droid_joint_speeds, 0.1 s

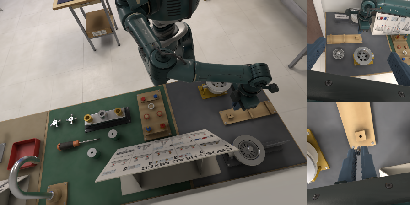R joints 86 13 -94 65 -92 85 -15, 557 -62 106, 1 -2 -100, 92 -38 1, 10. L joints 88 62 -33 140 -84 85 43, 343 147 434, 64 -51 -58, -62 -78 1, 110. Torso joints 444. Base. Camera 663 -465 763, -44 18 -88, 55 83 -11

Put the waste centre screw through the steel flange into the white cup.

[0.15, 0.21, 0.10, 0.77, 0.12, 0.14, 0.07, 0.93, 0.00, -0.01, -0.01, 0.00, -0.01, 0.00, 0.00, 0.00, 0.000, 0.000, 0.000, 0.00]
